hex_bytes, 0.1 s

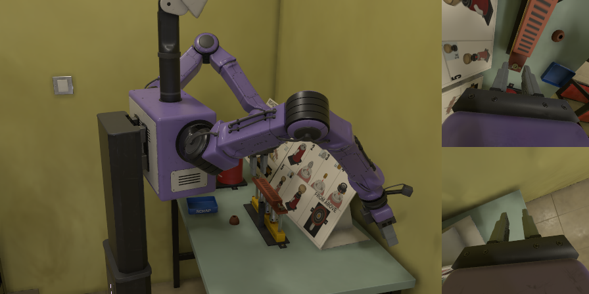R 487 682 1071, 44 90 2, 4 0 -100, 30. L 146 663 1476, 0 100 0, -92 0 -40, 30. Base. Camera 814, 1 36 93, 100 -1 0

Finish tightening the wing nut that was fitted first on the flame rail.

800800800800800800ADC8097FE7F07FF802771AD7800800800
